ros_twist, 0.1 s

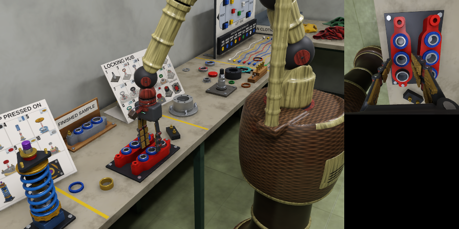R 332 437 80, 0 1 -100, 97 25 0, 53. Base. Camera -576 1043 799, 69 -54 -48, -64 -77 -5

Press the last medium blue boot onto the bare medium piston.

twist: {linear: {x: 0.000, y: 0.000, z: 0.000}, angular: {x: 0.00, y: 0.00, z: 0.00}}
gripper: {position: 0.036}
cmd_vel: {linear: {x: 0.000, y: 0.000}, angular: {z: 0.00}}
